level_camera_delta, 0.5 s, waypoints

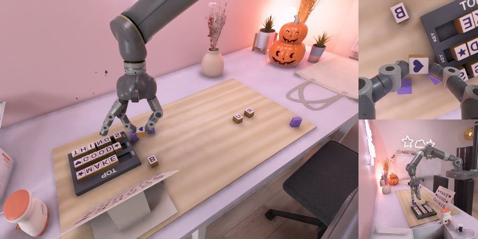R -144 411 439, -7 97 -22, -99 -9 -8, 24, tips 0 -24 176, 30 108 169, 0 23 178, -30 108 169. Base. Camera 510, -3 66 75, 100 5 0

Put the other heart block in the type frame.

R472505459501594504485t500504499i500500500m500494498r500501500
